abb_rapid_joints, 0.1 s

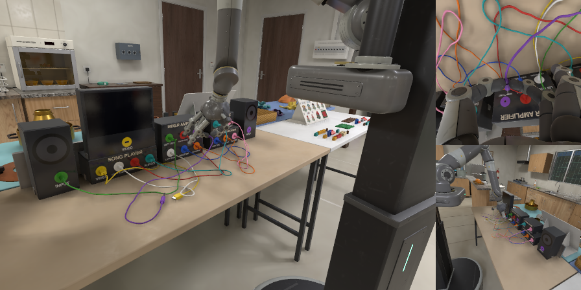R joints -47 50 -22 123 -33 -14 -12, 531 193 139, 35 4 -94, 4 100 6, 5, tips 0 -18 159, 30 95 177, 0 11 162, -30 95 176. Torso joints 936. Base. Camera -344 649 437, 82 -47 -32, -49 -87 4
MoveAbsJ [-46.5,49.6,-22.0,123.3,-33.4,-13.7,-11.9], vmax, fine, tool0;
g_MoveTo 5.3;
Set_thumb [0.0,-17.6,159.3];
Set_index [30.3,94.6,176.8];
Set_middle [0.0,11.0,162.3];
Set_ring [-30.3,94.7,175.9];
Set_torso [935.7];
Set_base [0.0,0.0,0.0];

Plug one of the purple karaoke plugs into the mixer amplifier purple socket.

MoveAbsJ [-49.4,55.4,-29.5,123.8,-28.0,-27.7,-15.5], vmax, fine, tool0;
g_MoveTo 0.0;
Set_thumb [0.0,5.7,142.7];
Set_index [30.3,94.5,176.9];
Set_middle [0.0,-24.0,133.8];
Set_ring [-30.3,93.7,176.9];
